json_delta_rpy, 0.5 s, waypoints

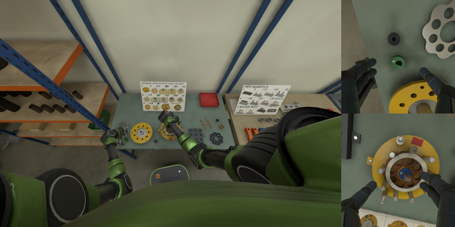R 488 -108 905, 0 1 -100, -20 98 1, 87, tips 0 -53 145, 12 52 147, -12 52 147. L 471 323 870, -2 1 -100, 92 -40 -2, 87, tips 0 53 146, 12 -52 147, -12 -52 147. Base. Head -11 60. Camera 99 -11 1828, 49 -9 -87, -19 -98 0

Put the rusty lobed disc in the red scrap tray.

{"right": {"position": {"x": 0.1, "y": 0.4, "z": -50.4}, "grip": 0.70, "thumb": {"thumb_x": 0.0, "thumb_y": 0.2, "thumb_z": 0.0}, "index": {"index_x": 0.0, "index_y": 0.3, "index_z": 0.0}, "middle": {"middle_x": 0.0, "middle_y": 0.3, "middle_z": 0.0}}, "left": {"position": {"x": -0.6, "y": 0.7, "z": -0.2}, "rotation": {"roll": 0.2, "pitch": -0.1, "yaw": -0.8}, "thumb": {"thumb_x": 0.0, "thumb_y": -0.5, "thumb_z": -0.1}, "index": {"index_x": 0.0, "index_y": -0.4, "index_z": 0.0}, "middle": {"middle_x": 0.0, "middle_y": -0.4, "middle_z": 0.0}}}
